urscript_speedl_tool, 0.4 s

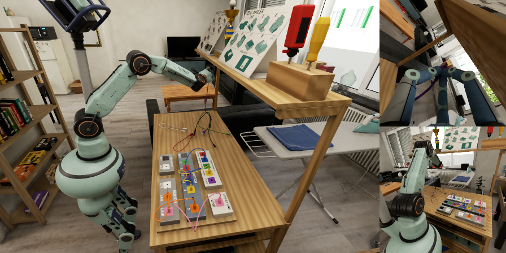R 137 296 1247, 36 -1 93, 81 -50 -31, 4, tips 0 -12 145, 4 2 142, -11 7 145. Base. Camera 1580, 0 50 87, 100 0 0

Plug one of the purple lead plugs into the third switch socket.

speedl(in_tool([0.002, -0.002, 0.004, 0.02, 0.01, 0.00]), a=5)
rq_move(255)
set_thumb([0.000, 0.000, 0.000])
set_index([0.000, 0.000, 0.000])
set_middle([0.000, 0.000, 0.000])
set_base([0.000, 0.000, 0.000])
